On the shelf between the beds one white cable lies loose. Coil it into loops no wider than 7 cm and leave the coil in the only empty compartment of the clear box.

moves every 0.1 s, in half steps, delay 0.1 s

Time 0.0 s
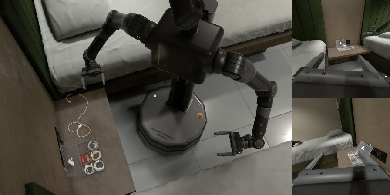C563 R423889463519507402403514482110e456833542 L595889374400507497498510599110e657841434

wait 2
R495500496501502497500
R486502487503508493500
R480504478505512489500
R473506472507516485500
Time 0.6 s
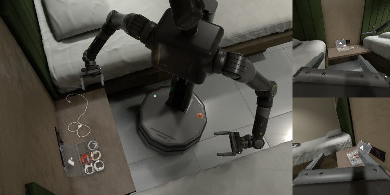C563 R420889460515508401403519487110e456833541 L595889374400507497498510599110e657842434

R463506467508522480500
R455506463509528474500
R450508459510532469500
R446508457508536463500
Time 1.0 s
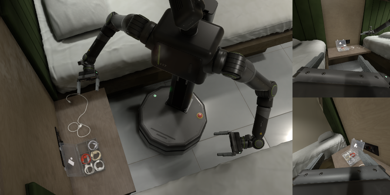C563 R412891453500513401406534504110e456835540 L595889374400507497498510599110e657842434

R442510458506538459500
R438510460505542455500
R439510464503546452500
R442512469501550446500
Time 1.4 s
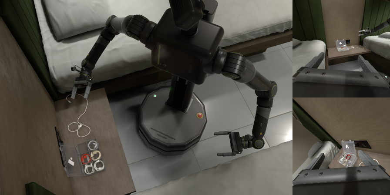C563 R397893443473522406432565535110e454838536 L595889374400507497498510599110e657842434

R447512473499552442500
R455514477496552442500
R463516482495554443500
R471518486493554441500
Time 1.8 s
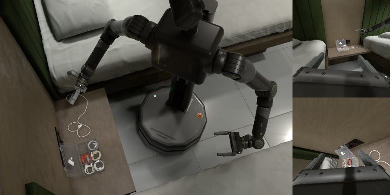C563 R387896437451537421484585550110e454841531 L595889374400507497498510599110e657842434

R482518491493554441500
R489520495493554444500
R499518498492554447500
R511516502494550449500
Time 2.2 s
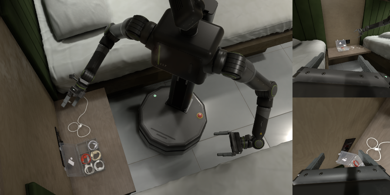C563 R385900436443554438534584542110e453844528 L595889374400507497498510599110e657842434

R518514502494548453500
R522512504498544458500
R525508505498540462500
R526506506499536467500
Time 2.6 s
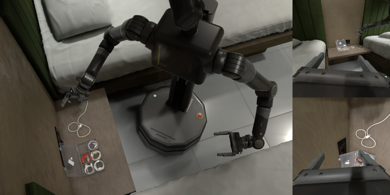C563 R389903436447573457575564517110e452847522 L595889374400507497498510599110e657842434

R526506506500532471500
R523502506500526476500
R521500505502522482500
R515500504501516487500
